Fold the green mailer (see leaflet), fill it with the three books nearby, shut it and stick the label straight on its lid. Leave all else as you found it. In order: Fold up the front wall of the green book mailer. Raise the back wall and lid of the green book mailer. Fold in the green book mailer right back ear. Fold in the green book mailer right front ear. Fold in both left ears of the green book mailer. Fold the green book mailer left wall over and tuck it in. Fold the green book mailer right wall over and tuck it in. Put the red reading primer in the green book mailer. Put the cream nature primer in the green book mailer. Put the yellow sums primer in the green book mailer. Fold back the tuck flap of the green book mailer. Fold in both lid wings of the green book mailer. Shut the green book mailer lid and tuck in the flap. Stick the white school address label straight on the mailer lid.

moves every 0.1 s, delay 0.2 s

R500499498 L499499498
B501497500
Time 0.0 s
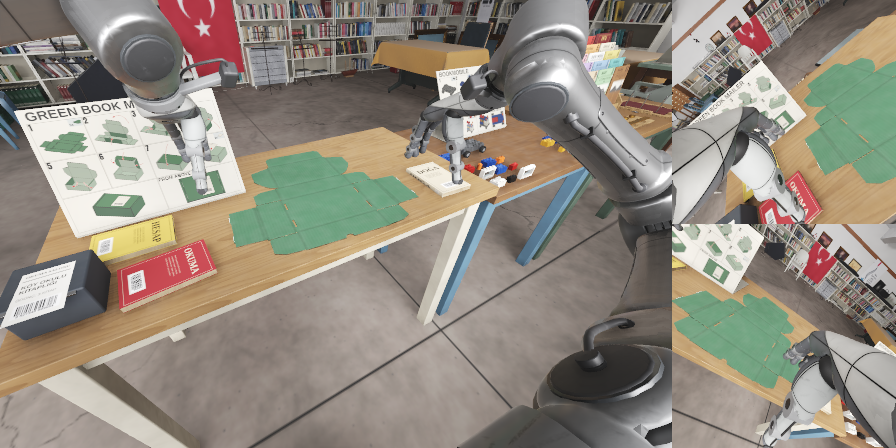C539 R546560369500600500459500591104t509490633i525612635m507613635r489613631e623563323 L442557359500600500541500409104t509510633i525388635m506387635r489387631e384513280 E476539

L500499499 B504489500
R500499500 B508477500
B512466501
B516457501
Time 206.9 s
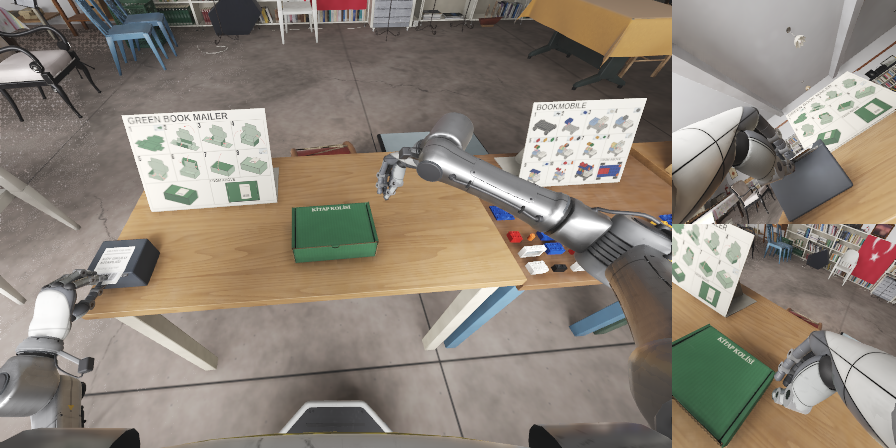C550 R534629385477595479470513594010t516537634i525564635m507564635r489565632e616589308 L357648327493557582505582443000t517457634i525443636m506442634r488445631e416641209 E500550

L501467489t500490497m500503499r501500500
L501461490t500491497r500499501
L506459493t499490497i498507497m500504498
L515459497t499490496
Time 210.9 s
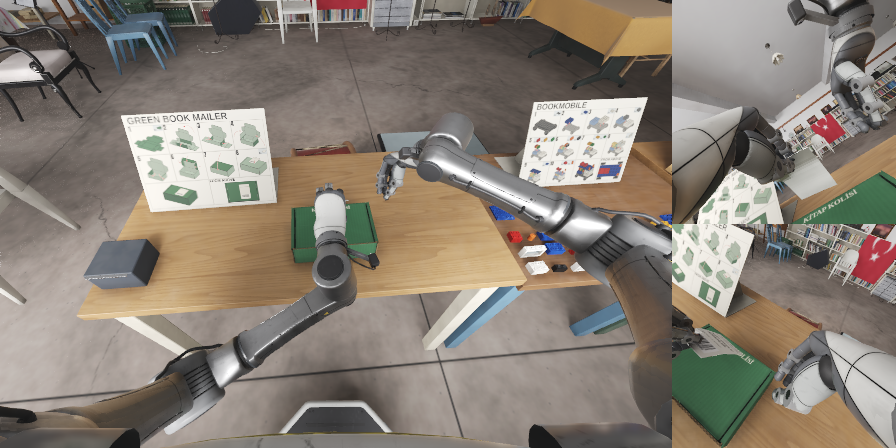C550 R533629385477595479470513594010t516537634i525564635m507564635r489565632e613590309 L498623371492557581506582443000t517456634i525445636m506442635r489447630e433642269 E500550

R456506499 L498518495t496491497
R473503499501500499500 L500516491t496491497
R491501498 L501514487t496491497
L501513486t496491497
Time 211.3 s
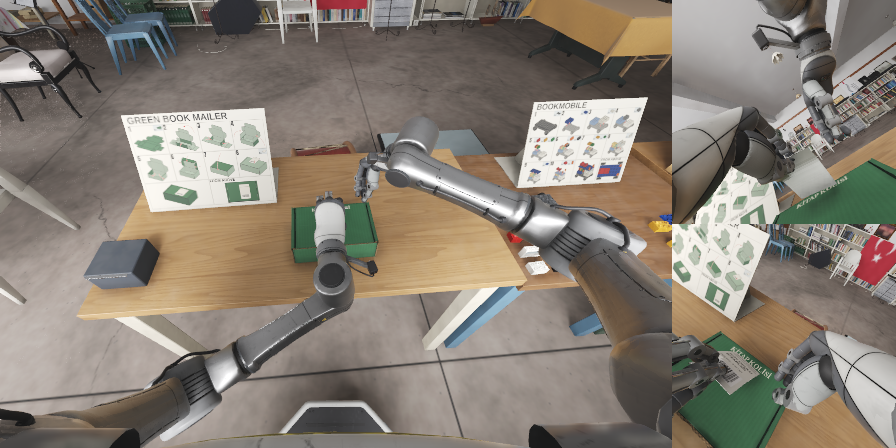C550 R515632385480596480470514594010t516537634i525564635m507564635r489565632e602593315 L498631369492557581506582443000t517456634i525445636m506442635r489447630e432643266 E500550

L501514488t496491497e495501494
L500515490t496491497e495501496
R499499500 L500516491t496491497
L500515493t496491497
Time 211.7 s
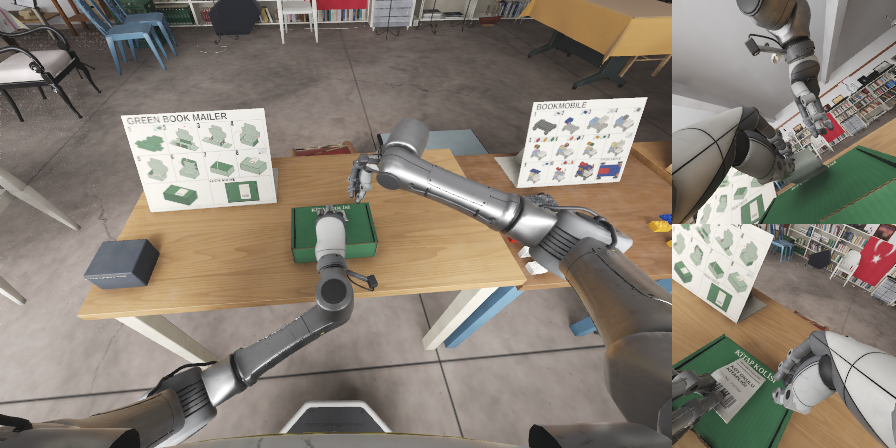C550 R515632385480596480470513594010t516537634i525564635m507564635r489565632e601594315 L498637365492557582506582443000t517456634i525445636m506442635r489447630e430644263 E500550

L500512494t496491497
L500511495t496491497
L500510496t496491497
L500506497t496491497
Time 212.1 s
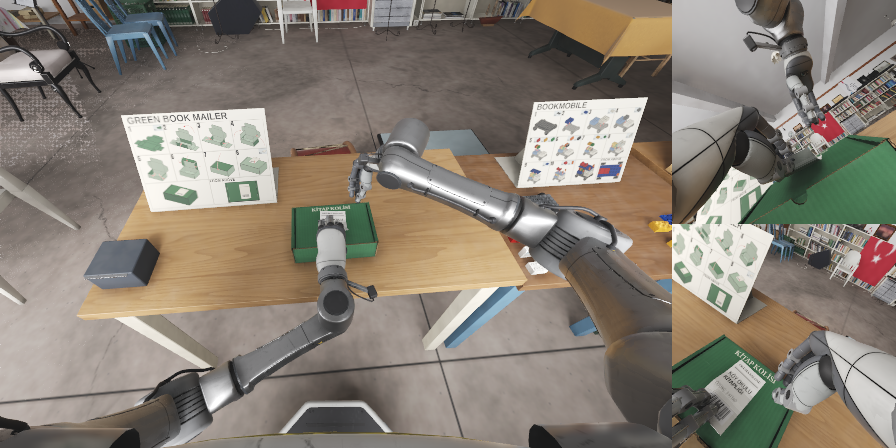C550 R515632385480596480470513594010t516537634i525564635m507564635r489565632e601593315 L499643362492557582506582443000t517456634i525445636m506442635r489447630e430644260 E500550

Lt496491497
Lt496491497
Lt496491497
Lt496491496
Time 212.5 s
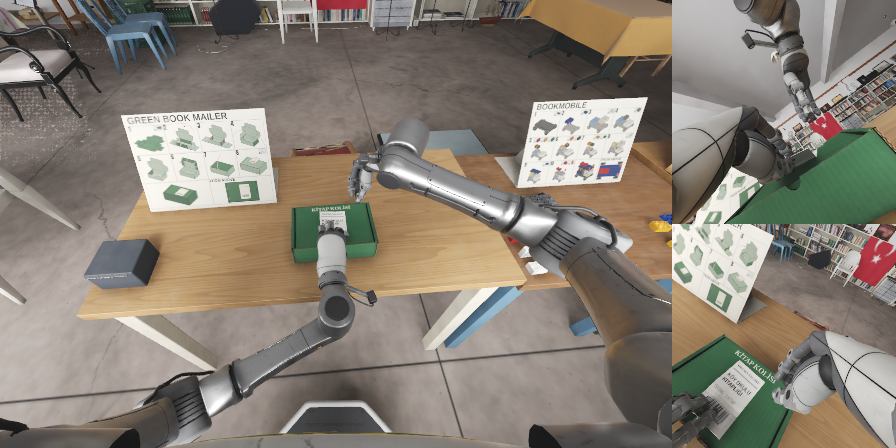C550 R515632385480596480470513594010t516537634i525564635m507564635r489565632e601593315 L499646361492557581505582443000t517456634i525445636m506442635r489447630e430644260 E500550

Lt496491496
Lt496491497
R498499498 Lt496491497
Lt496491497
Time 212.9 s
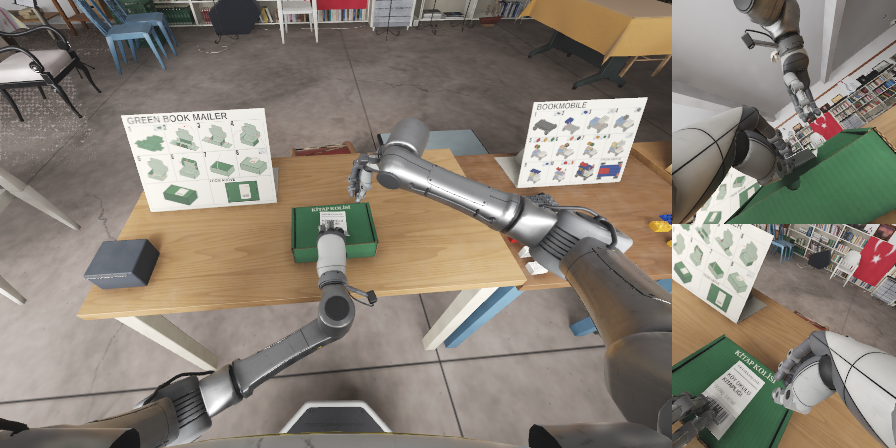C550 R515632385480596480470513594010t516537634i525564635m507564635r489565632e601593315 L499646361492557581506582443000t517457634i525445636m506443635r489447630e430644260 E500550

R499499499 Lt496490496
Lt496490497
Lt496490497
R490504497500501498500 Lt497490497
R474515493501503495500 Lt496490496
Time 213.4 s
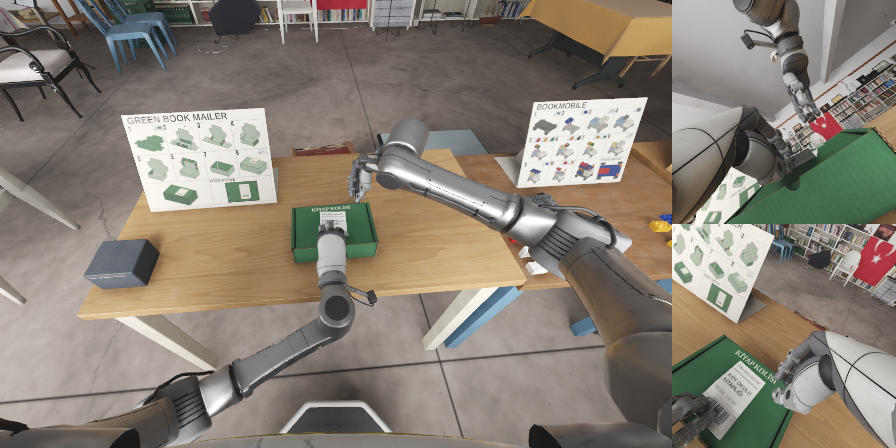C550 R514632385480596480470513594010t516537634i525564635m507564635r489565632e601594315 L499646361492557581506582443000t517456634i525445636m506443635r489447630e430644260 E500550

R462523490502504493500 Lt496491496r500501500
R460526490502505493500e463513508 Lt496491496r501500500
R469522492502504495500 Lt496491497
R484518495 Lt497490497
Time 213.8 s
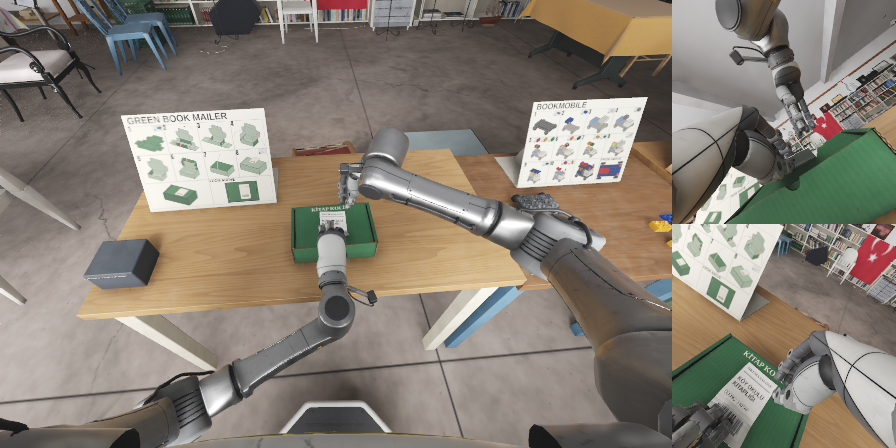C550 R503639382486597482475514596010t516537634i525564635m507564635r489565632e589598318 L499646361492557581506582443000t517456634i525445636m506443635r489447631e430644260 E500550

R495515497 Lt497490497r499500500
R499513499 Lt497490497
R499509499 Lt497490497
R499507498 Lt497490497
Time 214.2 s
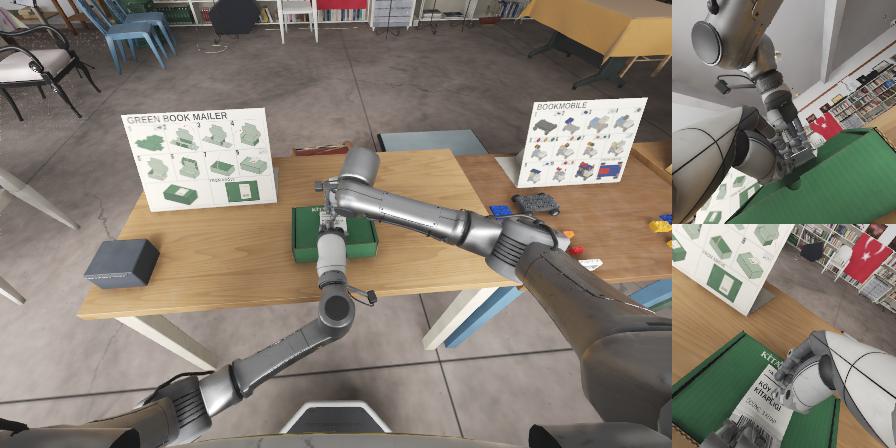C550 R497647381489598484478514597010t516537634i525564635m507563635r489565632e584601317 L499646361492557581506582443000t517456634i525445636m506443635r489447631e430644260 E500550

Rm500503502 Lt497490496i498507497
Ri501502500m500504502 Lt497490497
Ri501503501m500505503 Lt497491497
Rr500503501 Lt498495499i499504499m500501500
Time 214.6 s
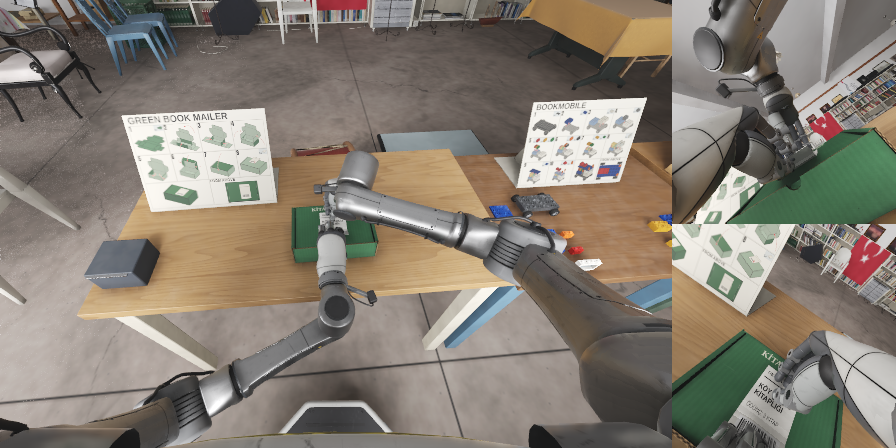C550 R497647382489598485478513597008t516537634i524562635m506561634r489563630e584602318 L499646361492557582506582443000t517456634i525444636m506443634r488447631e430644260 E500550

Rm500506503 Lt500499500i501500500m500499500
Ri500503501m500507504r500503502 L499498500t500501500i500499500r500500499
Ri500504501r499503502 Lm500499500r500499500
Rm501508504r499504502 Lt500501500i500499500m500499500
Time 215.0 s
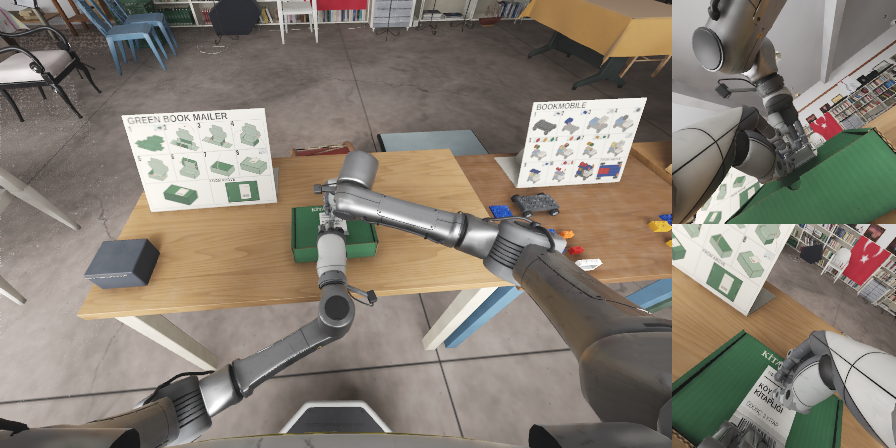C550 R497647382489598485478512597009t516537634i525563635m506561634r489563631e584602318 L499645362492557581506582443000t517457635i526443636m506442635r488446631e430644260 E500550

Lt500501500i500498500m500498500r500498500
Rm501509504r500504502 Lt499505499i500495500m500495500r500495500
Ri501503501 Lt498510499i500490499m500491500r500491500
Rm501510505r500504502 Lt498512499i500490500m500491501r500490500
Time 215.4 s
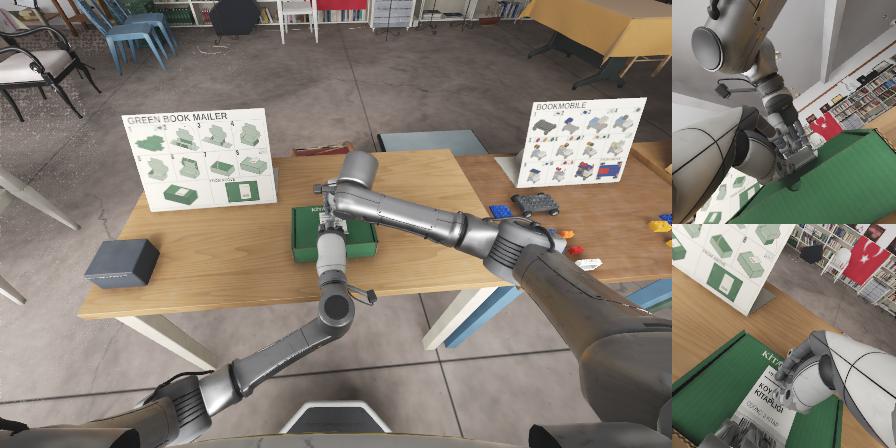C550 R497647382489598485478512597009t516537634i525564635m506562634r488564631e584602318 L499645362492557581506582443001t517458635i526442636m506441634r488444631e430644260 E500550

Rr500505502 L499499499t498511499m500495501r500491501
Rm501511505
Li499500500
Rm500512505 L499499498498500500500t499505501
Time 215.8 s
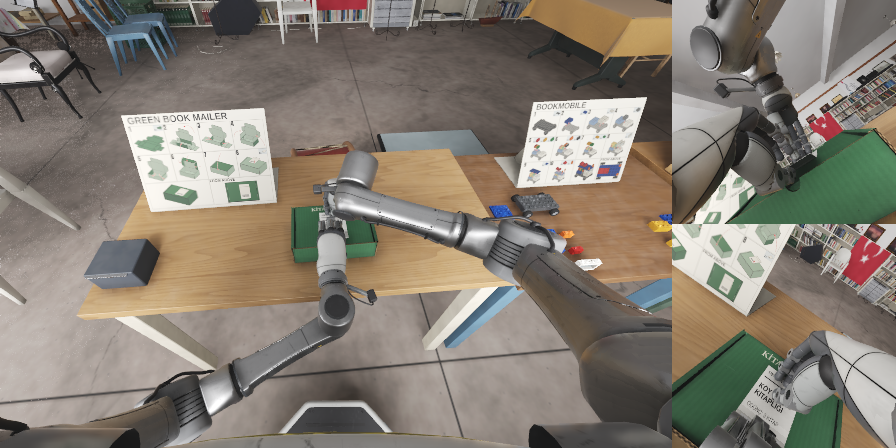C550 R497647382489598485478513597009t516537634i525564635m507562634r489564631e584602318 L499645362492557582506582443021t515469633i526432636m506432635r488432631e430644260 E500550

L499497500495500500500
Rm500513505r500505502 L499496502492500499500t499504502
Rm501513506r500505502 L499495503489500499500
L499496505486500499500t500500501
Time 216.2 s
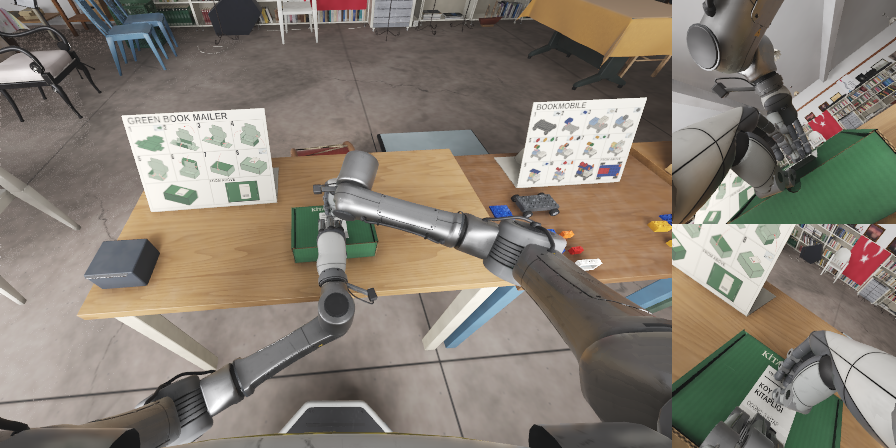C550 R497647382489598485478512597010t516537634i525565636m506563634r488564631e584602318 L499645363493562578506578438024t515472634i525432636m506432635r488432632e431644260 E500550

L499496506484500498500t500499501e510498508
Rm501513505 L499497505484500498500t500497500e504495517
Ri500499500 L499498503484500499500t501496500e501493523
Rr500504501 L500499500485500499500t501496500e499493523
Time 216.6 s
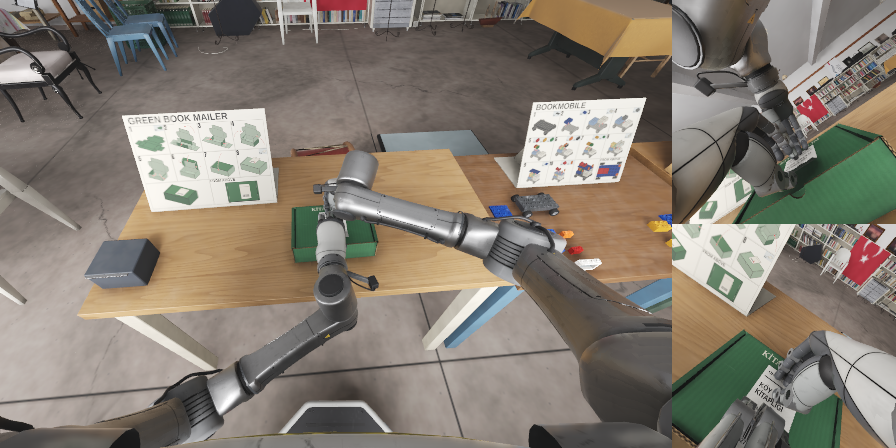C550 R497647382489598485478512597011t516537634i525566636m506563635r489565632e583602318 L499644364494578562508562422024t515472635i525432636m506432635r488432632e435644263 E500550

Ri499498499 L500499496486500499500e497493521
Rm501514505 L501498491490500499500t500498500m500499500e494493518
Rm501515506 L501495486e493496510
L502494481500500500500e496500498
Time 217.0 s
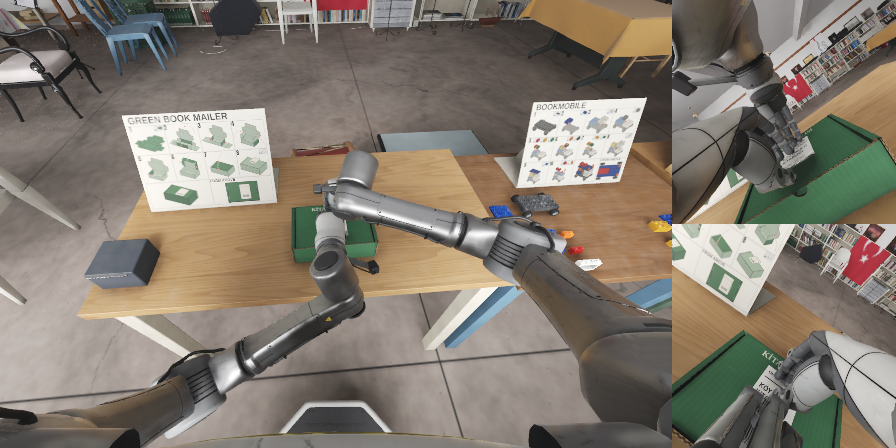C550 R497647382489598485478513597010t516537634i525564635m506562634r489564631e584602317 L499645363496588547508547412019t516467635i525432636m506432635r488432632e433641271 E500550

Rr500505502 L501496481504500500500e497503491
Rm501516506 L501497486505500500500
L500499493
Rm501516506
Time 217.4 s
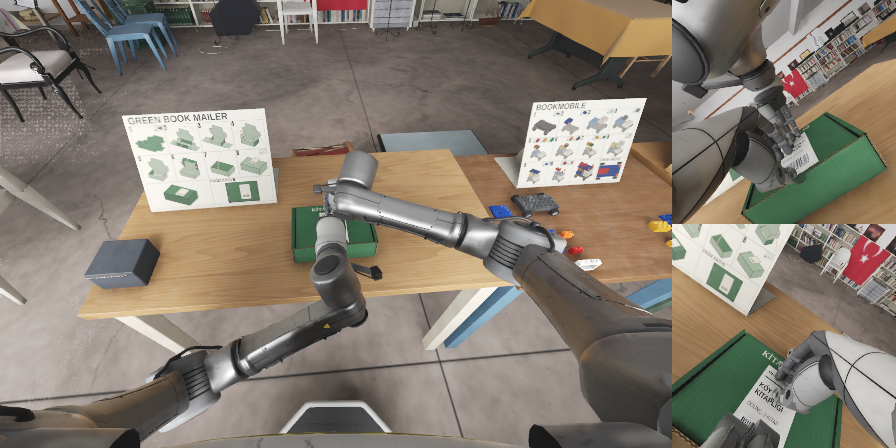C550 R497647382489598485478512597010t516537634i524564635m507563635r489565631e584602318 L500643356496587549508549413020t516467635i525432636m506431635r488432632e431642269 E500550

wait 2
Rm500517507
hold
Rr500503501 L499501501
Rm501517507
hold
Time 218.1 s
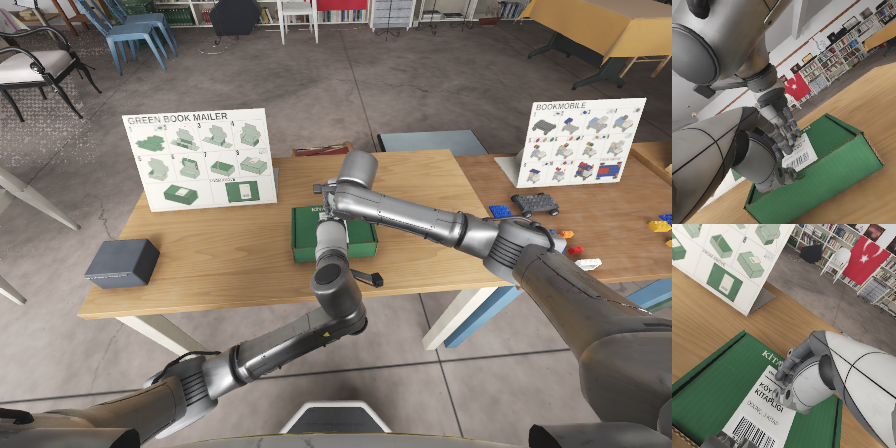C550 R497647382489598485478512597010t516537634i524564635m506563635r489566632e584602318 L500643355496587550508550414020t516467635i525432636m506431635r488432632e431642269 E500550

Rm501518507
Rr500502501
L496499501
L481497508504503494500
Rm502519506 L466496515507505488500
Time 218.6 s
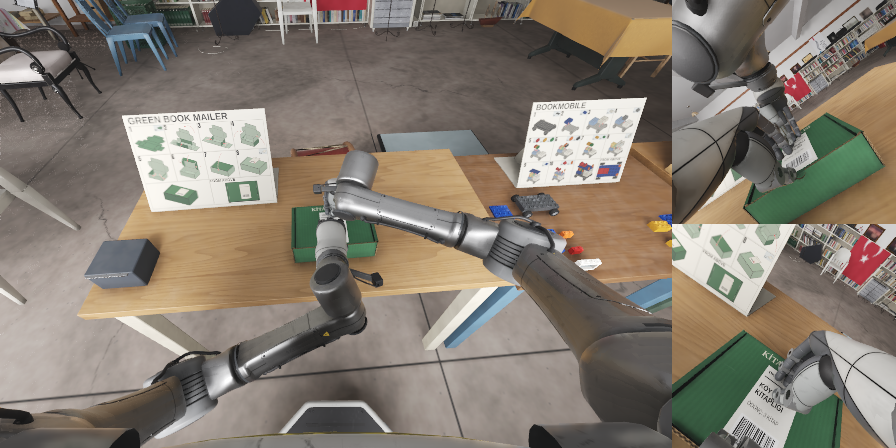C550 R497647382489598485478512597010t516537634i524564635m506563635r489566632e583602318 L498643356497586550508550414020t516467635i525432636m506431635r488432632e431642269 E500550

Rr500501500 L457496518508506485500e443491488
L458497518508507485500e445488487
L469504514507505489500e462491486
Rm502520507r500501500 L482512508504503493500
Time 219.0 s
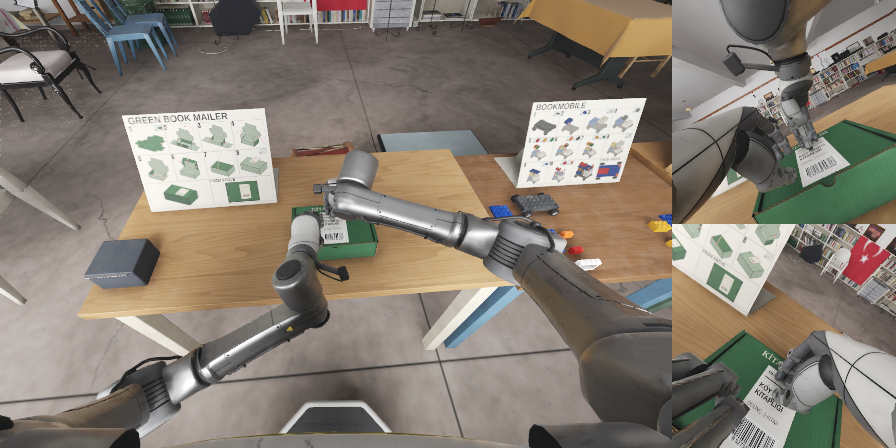C550 R497647382489598485478513597010t516537634i524564635m507563635r489566631e584602318 L485641363516580558511557418020t516467635i525432636m506431635r488432632e410639264 E500550

L493517503502501497500
R501507497m501521507r500500501 L498517501
R501507489498501500500 L500510500
R501507481498503500500r500499500 L500506500500500500500
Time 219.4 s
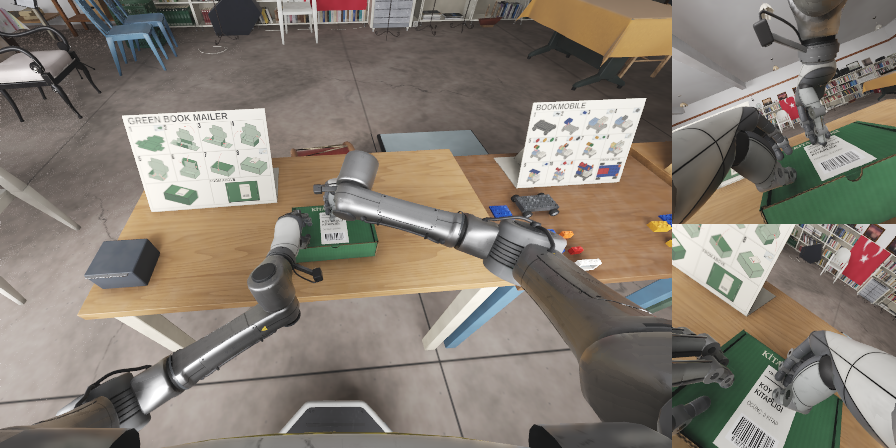C550 R497647382489598485478512597010t516537634i524564635m507564635r489566632e584602318 L480647365523576561513559421017t516464634i525432636m506431635r488432632e405638259 E500550

R501509476498503500500r500499499 Lt499506501
R501511474498503501500 Lt499508501
R501512473497503501500m501501503 Lt498509501
R501513473496503500500m500494502 Lt498510502
